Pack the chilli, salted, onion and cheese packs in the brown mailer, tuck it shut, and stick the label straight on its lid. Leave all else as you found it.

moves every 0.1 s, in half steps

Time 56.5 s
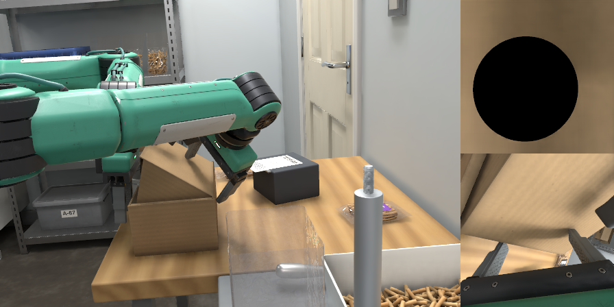C515 R479565454457573553447432551098e431517366 L440577448491600500504500400051e424516538

R494528502 L474516502
R494528502 L466496500
R494526502 L464478500
R496524502 L474458500
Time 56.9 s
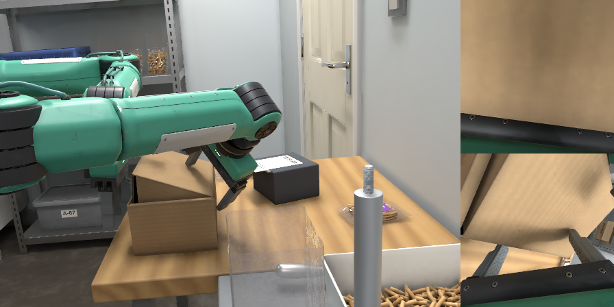C515 R479569454456573553447432550097e431520366 L434578448491600500504500400051e424517539

R496518502 L488446501e500470502
R496512502e500504506 L502436502e500462500
R496512502 L514430501
R498512500 L518428501
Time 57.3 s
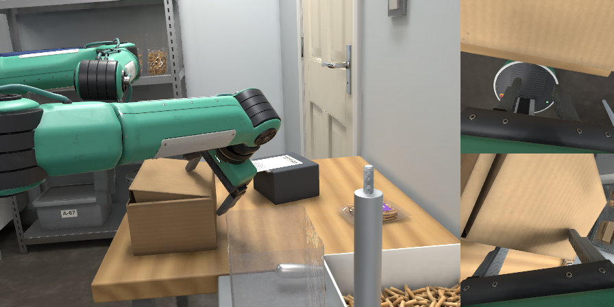C515 R478571454456573553447432550097e431520366 L434565448491600499504500400051e424509539

R498510500 L518430501
L510456501
hold
hold
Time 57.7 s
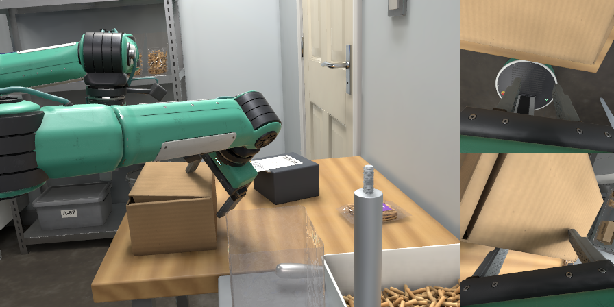C515 R478572454456573553448431550098e431521366 L437556448490600499504500400051e423505539

L498500500
hold
hold
L498500500
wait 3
L502482508504510498522
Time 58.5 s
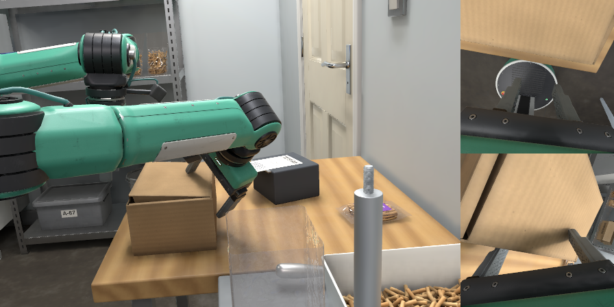C515 R478572454456573553448431550098e431521366 L437556448491600500504500400052e424505539

L509466517508520498500
L512464525510528495500
L514472529510532495500
L518478533512532493500
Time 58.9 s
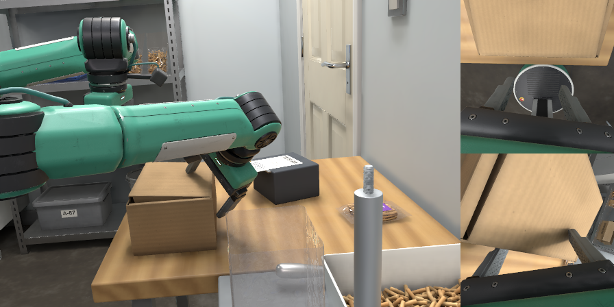C515 R478572454456573553448431550098e431521366 L439549454494599508483507402073e423500539

L522482535516532493500e496474500
L526484539518532495500e494458496
L530486540520532495500e492450494
L535488542522530495500e492456494
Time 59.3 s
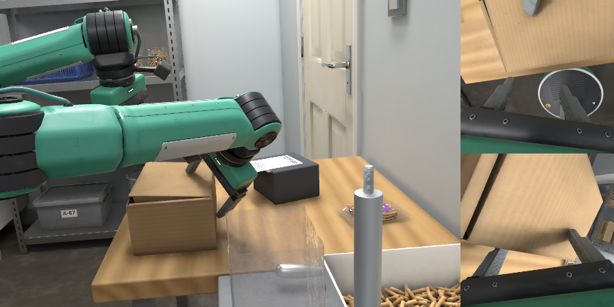C515 R478572454456573553448431550098e431521366 L445546462502597523461521411073e421492539

R500498500 L539488542522528495500e490456497
R512478491494500496500 L547492541520528493500e488456499
R525454479487500491500 L556494541517530489500e490470503
R518442463479500483500 L566498540513532487500e494490508
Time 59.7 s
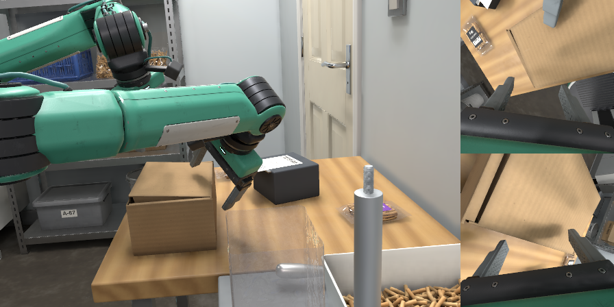C515 R482566451459577549445437554097e431517367 L456545471513593534444536425073e419484539

R503446448473500480460 L574502538511532485500e497502514
R484448437469500480460 L582506535507532484500e497508518
R470450432467502482460 L588510529503534482500e497512520
R450456435467500482460 L588516525503534482500e499516518
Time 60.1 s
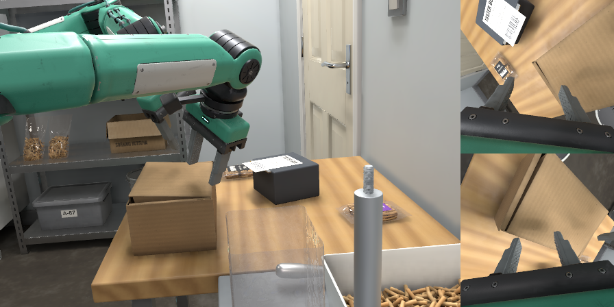C515 R479556438473591530437459566043e428502357 L474546478532589534433546442073e418484543

R433464444469498482463 L585520521505532482500e503520512
R422478463471494480500 L581524517505532482500e505524510
R419494483473494478500 L579526513505532482500e505526510
R420512507475494475500 L575528512505530480500e504526508
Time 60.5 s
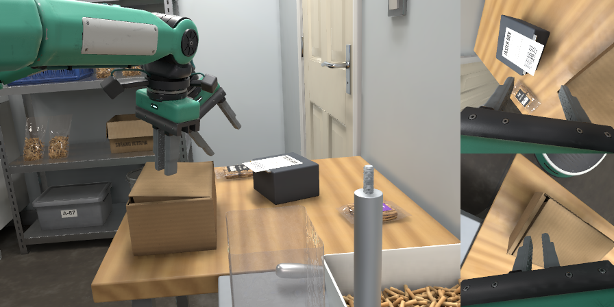C515 R463553431489599510430485570016e421489346 L492552483549582528428557461073e418488545

R427524520477494477500 L569528510505528480500
R447534521483496483500 L550522505503522484500
R471538514489498491500 L534516502501516488500
R486540505 L516508499
